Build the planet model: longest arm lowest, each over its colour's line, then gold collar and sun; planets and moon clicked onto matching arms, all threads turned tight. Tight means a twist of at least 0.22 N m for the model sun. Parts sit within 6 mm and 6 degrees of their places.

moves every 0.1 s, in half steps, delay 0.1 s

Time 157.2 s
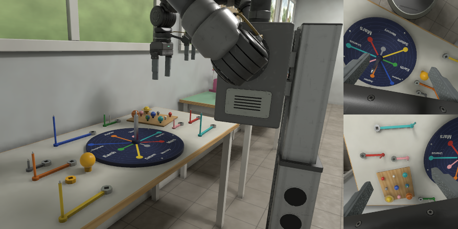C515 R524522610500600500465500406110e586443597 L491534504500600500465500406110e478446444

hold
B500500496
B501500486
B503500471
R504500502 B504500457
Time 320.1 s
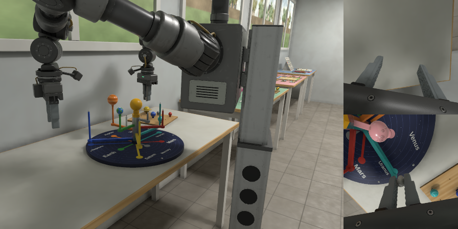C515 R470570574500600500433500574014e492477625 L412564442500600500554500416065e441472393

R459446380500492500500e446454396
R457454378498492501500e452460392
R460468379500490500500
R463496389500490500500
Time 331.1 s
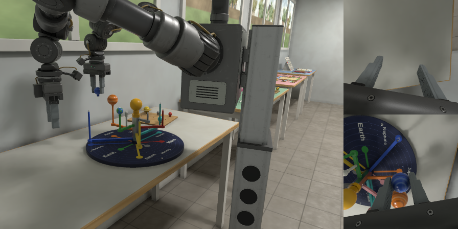C515 R418559541501600500406501535031e469472576 L412564442500600500554500416065e441472393

R470514438
R481510460
R487506475
R495504489
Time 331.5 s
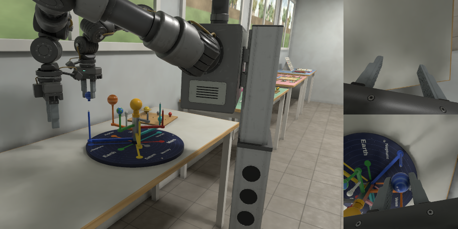C515 R412561530500600500406500535031e466477561 L412564442500600500554500416065e441472393

R498502497
hold
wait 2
R501518502
R502534503
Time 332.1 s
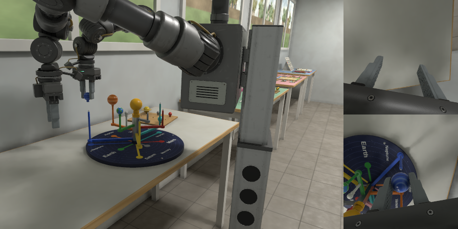C515 R412562529500600500406500535031e466479559 L412564442500600500554500416065e441472393

R502544503
R500538503
R500532500
R500520500
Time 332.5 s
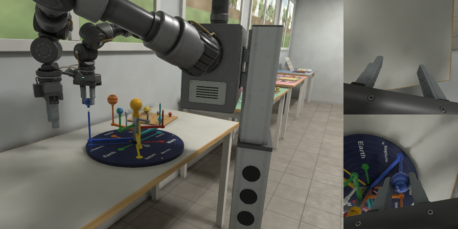C515 R412569529500600500406500535031e465483560 L412564442500600500554500416065e441472393

R500510500
hold
hold
hold
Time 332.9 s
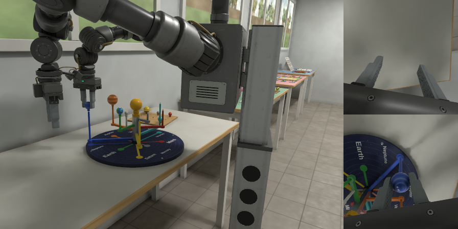C515 R412572529500600500406500535031e464484560 L412564442500600500554500416065e441472393

R500506500
R500514500
R502520499
R502522499
R500530500
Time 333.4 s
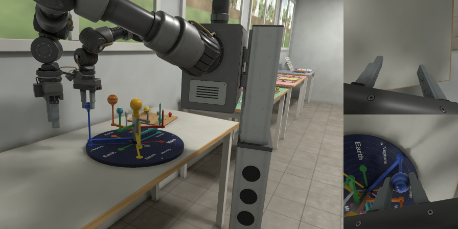C515 R412573529499600500406500535031e464485560 L413564442500600500554500416065e441472393

R500534500
R502534499
hold
hold
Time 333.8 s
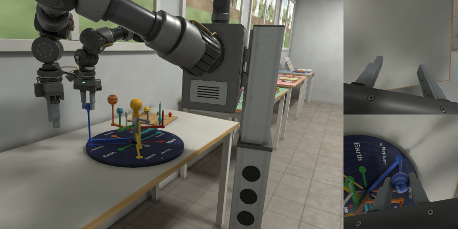C515 R411573529498600500406499535031e464486560 L413564442500600500554500416065e441472393

R503514500
R503498500500498497511
R500496500
hold
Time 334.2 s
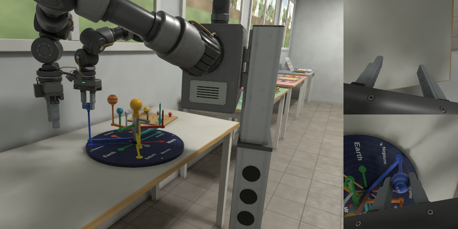C515 R412573529499600500406499535031e464485560 L413564442500600500554500416065e441472393

hold
R503494500
R505476504
R505454511499502498500
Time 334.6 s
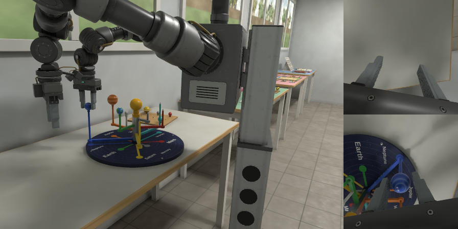C515 R412573529499600500406499534042e464485560 L412564442500600500554500416065e441472393

R517442537499506498500
R533442567500510500493
R548456598500512500500
R558470616500514500500
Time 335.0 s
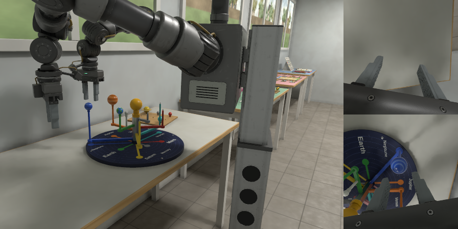C515 R415563535500600500407500538038e467477568 L412564442500600500554500416065e441472393

R562482625499516498500
R560490622499516498500
R560508622502518499500
R560524619502518499500
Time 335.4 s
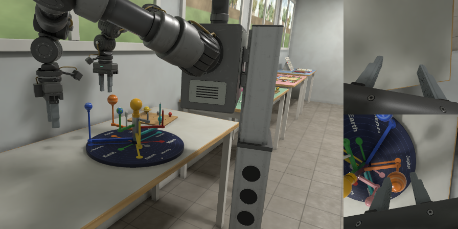C515 R426558559500600499412500547035e475471594 L412564442500600500554500416065e441472393

R559540618502516499500
R557546619499514498500
R557548614499514498500
R558548616500516500500e563526585
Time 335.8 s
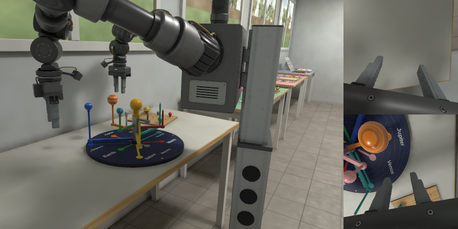C515 R437565583500600500418500557035e485475616 L412564442500600500554500416065e441472393

R557548614502516499500
R558548616502516499500
R558550616500516500500
R557548614500516500500
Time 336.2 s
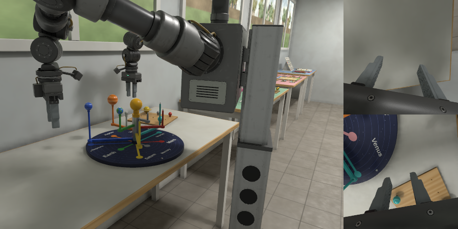C515 R450576608500600500425500566035e502483636 L412564442500600500554500416065e441472393

R557548614500516500500
R557546614500514500500
R557548614500514500500e572546547
R558550616502516499500
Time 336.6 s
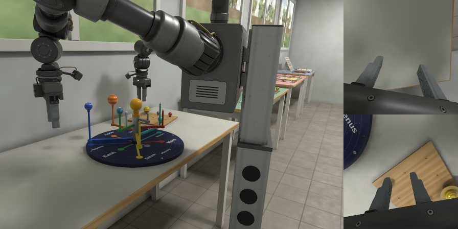C515 R461585631500600499432501574035e517491647 L412564442500600500554500416065e441472393

R555548615503516500500e566548534
R555548615501516502500e559546527
R556546613500516500500e552540522
R553544605500514500500e540536515
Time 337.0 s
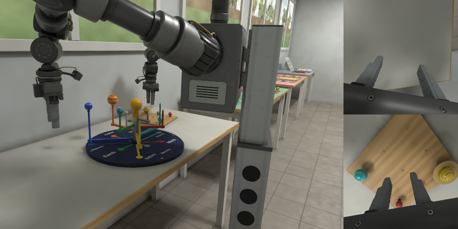C515 R471594651500600499440500580035e526498652 L412564442500600500554500416065e441472393

R543536585502512499500e531536512
R527524559503508500500
R515512531
hold
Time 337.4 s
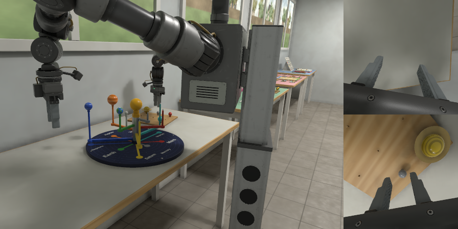C515 R480602670500600500447500585035e533505654 L412564442500600500554500416065e441472393

hold
hold
hold
R500516497
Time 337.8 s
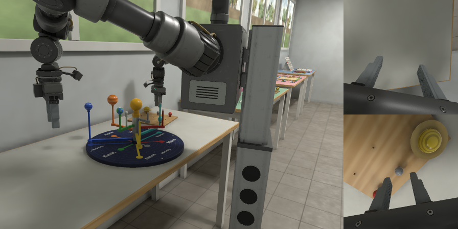C515 R480602670500600500447500585035e533505654 L412564442500600500554500416065e441472393

R502534496
R504548495
R502552496
R500544497
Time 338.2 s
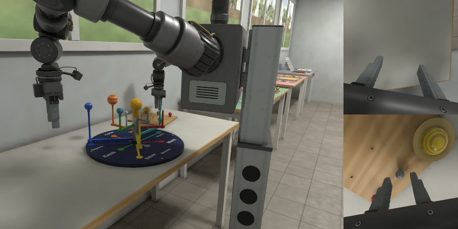C515 R481607670500600500447500585035e532508654 L412564442500600500554500416065e441472393

R500532500
R500514500
hold
hold
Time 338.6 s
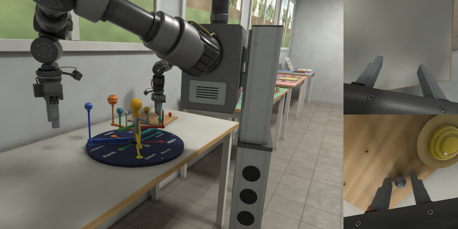C515 R481614669500600500447500585035e530511653 L412564442500600500554500416065e441472393

R502500499500500500473
hold
R500500500
hold
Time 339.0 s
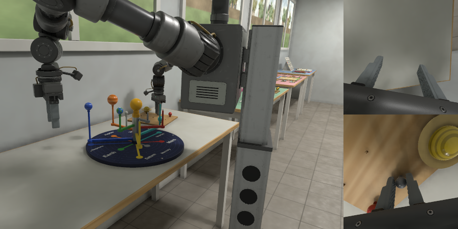C515 R481614669500600500447500585018e530511654 L412564442500600500554500416065e441472393

hold
hold
R500474497
R499448488500502500500
R497432458500506500500
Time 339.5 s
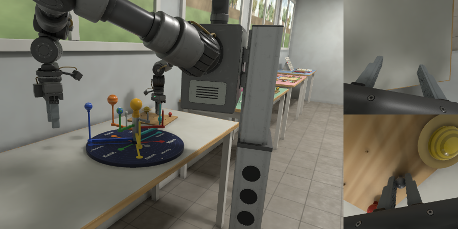C515 R481613669500600500447500585018e531511654 L412564442500600500554500416065e441472393

R497430424500510500500
R496440390500512500500
R496452373499514498500e496474498
R494460364499516498500
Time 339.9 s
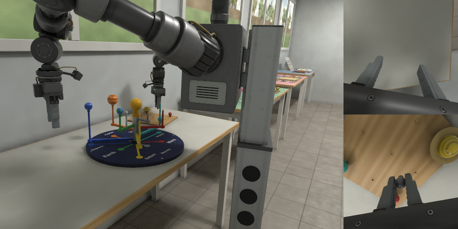C515 R480600656499600501452499588018e535505655 L412564442500600500554500416065e441472393

R494460360497516500500
R494460360497516500500
R494460360497516500500e438466478
R495460361499516498500e421454468
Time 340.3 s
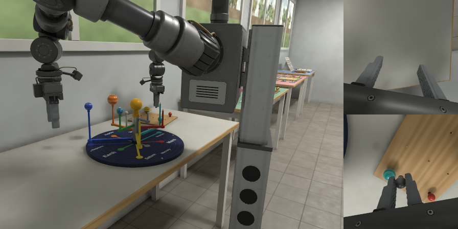C515 R479591626500600500463500593018e527499652 L412564442500600500554500416065e441472393

R495460361499516498500e412452459
R495462361499516498500e405460450
R494460360499516498500e395452435
R494460360499516498500e392440420
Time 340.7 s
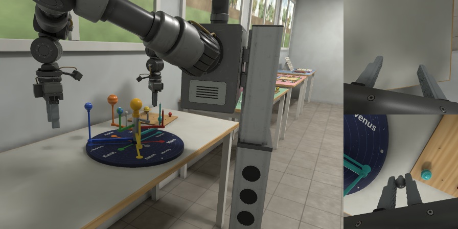C515 R478583599500600500473500596018e508490642 L412564442500600500554500416065e441472393

R495460359500516500500e391438406
R496462360500516500500e399446395
R495460361499516498500e408452388
R495460361497516500500e419456383
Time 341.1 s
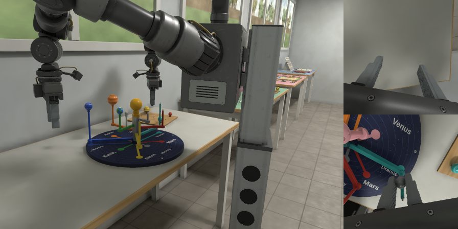C515 R477575572500600501484499599018e488478622 L412564442500600500554500416065e441472393

R495460366497516500500e433458378
R495464376500516500500
R495468386500514500500
R497478406497510500500
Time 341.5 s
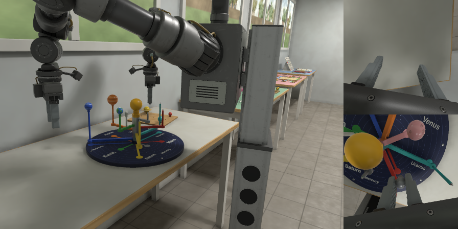C515 R476567546500600501495499600018e476471598 L412564442500600500554500416065e441472393

R498484425497508500500
R498488450500506500500
R498492470500504500500
R498496484
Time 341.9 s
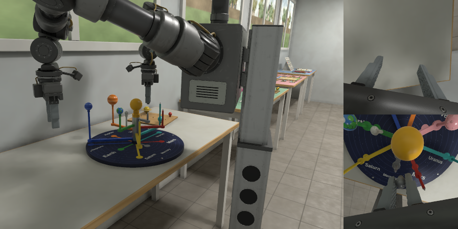C515 R476565533500600500499500600018e473469588 L412564442500600500554500416065e441472393

hold
hold
hold
hold
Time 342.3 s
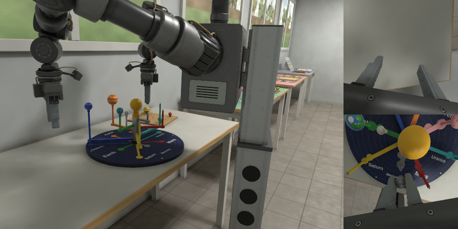C515 R475564531500600500500500600018e473469587 L412564442500600500554500416065e441472393

R502518499
R502534499
R500542500
R500536503e489524491
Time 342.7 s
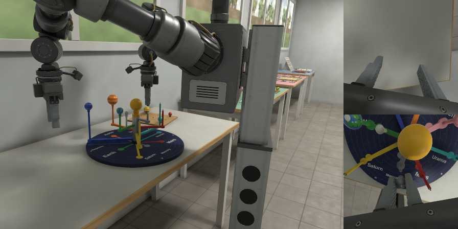C515 R476567531500600500500500600018e472471586 L412564442500600500554500416065e441472393

R501528502
R503520500
R502510499
hold
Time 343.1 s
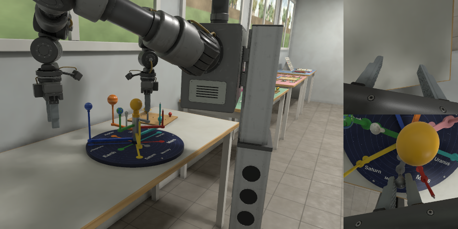C515 R476573531500600500500500600018e470476585 L412564442500600500554500416065e441472393

hold
hold
R500506500
R500512500
R500516500
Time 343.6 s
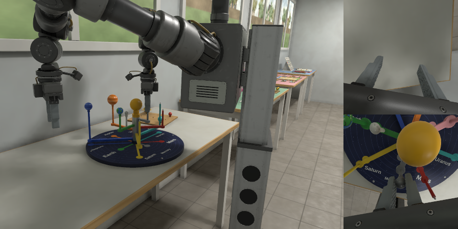C515 R476574531500600500500500600018e469476585 L412564442500600500554500416065e441472393

R500518500
R500522500
R500528500
hold
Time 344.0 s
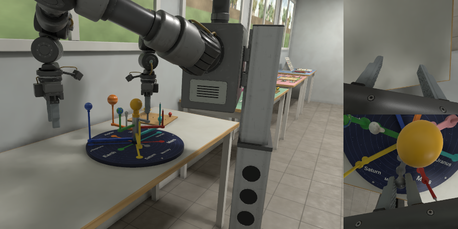C515 R476575531500600500500500600018e469477585 L413564442500600500554500416065e441472393

hold
hold
hold
R501506502
R501494502500500500511
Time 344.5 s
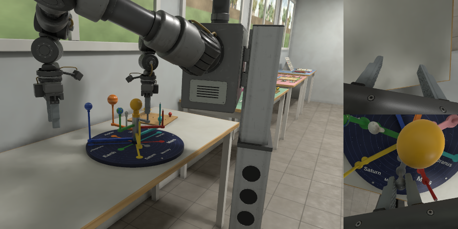C515 R476576531500600500500500600018e469478584 L413564442500600500554500416065e441472393

R501492502
hold
R500492500
R501494502
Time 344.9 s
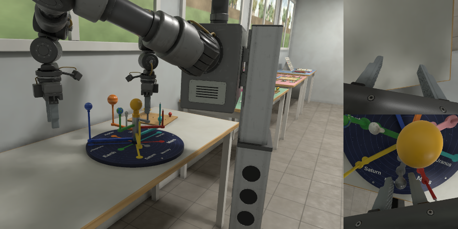C515 R476575531500600500500500600029e469477585 L412564442500600500554500416065e441472393

R498476504
R498454514
R495442545
R495446580500500500540
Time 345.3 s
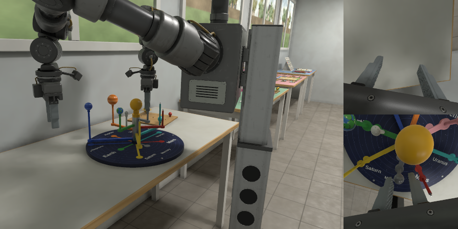C515 R475569533500600500500500600029e471474586 L412564442500600500554500416065e441472393

R491462612500502500540e564472614
R488480631499500498540e573490623
R487504637499500498540
R486522635500500500539
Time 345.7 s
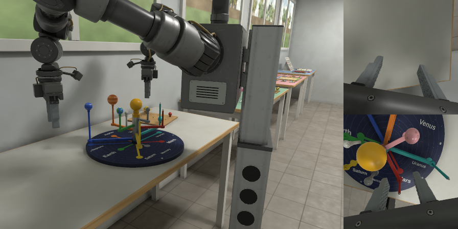C515 R473562555500600500500500600052e482468607 L412564442500600500554500416065e441472393

R488536631
R488540631
R488542631e571542582
R487542634e571536569
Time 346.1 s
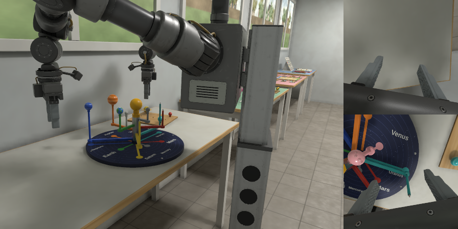C515 R470569581500600499500501600084e496476629 L412564442500600500554500416065e441472393

R488540631
R487540630
R487540630
R486540632
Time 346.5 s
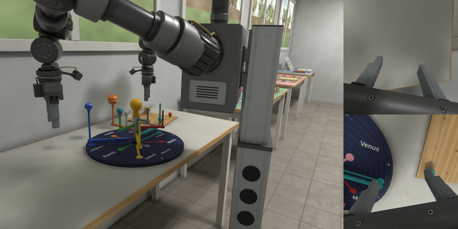C515 R468577607500600499500501600084e510484642 L412564442500600500554500416065e441472393

R486542632
R486540632e527524517
R485540631e514518510
R482538630e505526507
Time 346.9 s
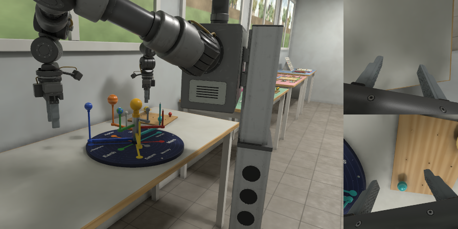C515 R466585634500600499501501600084e519491648 L412564442500600500554500416065e441472393

R482540630e496542505
R482540630e482546498
R484540629e470550492
R484538622
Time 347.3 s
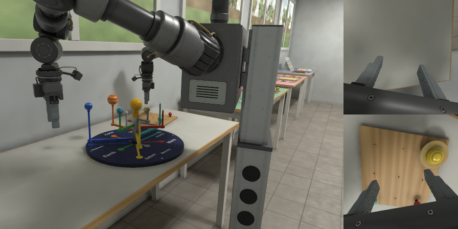C515 R463593660500600499501501600084e518498649 L412564442500600500554500416065e441472393

R485528596
R488520565
R490508531
hold
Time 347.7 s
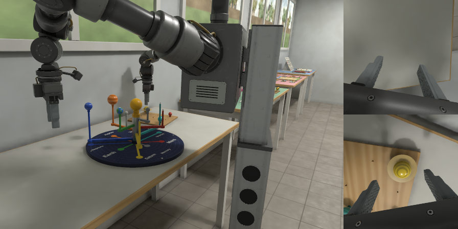C515 R462599677500600499501501600084e510506645 L412564442500600500554500416065e441472393

R496498501
hold
hold
R499518498
R500534497
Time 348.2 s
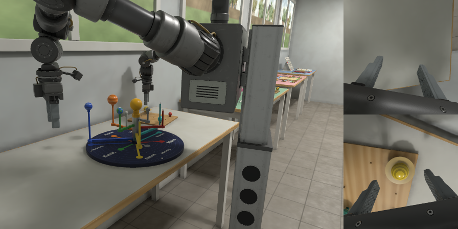C515 R461599678500600500500500600084e508507644 L412564442500600500554500416065e441472393

R503550498
R502552499
R502544499
R499530498
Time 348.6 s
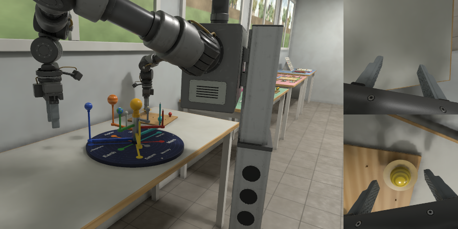C515 R461607678500600500501500600084e507512643 L412564442500600500554500416065e441472393

R499516498
hold
hold
R500498500500500500470
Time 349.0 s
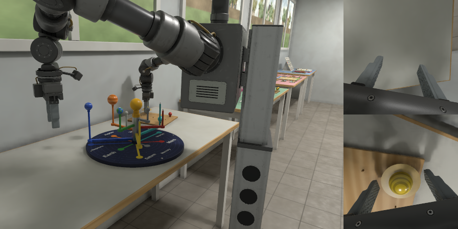C515 R461612677500600500500500600084e506515643 L412564442500600500554500416065e441472393

hold
hold
hold
hold
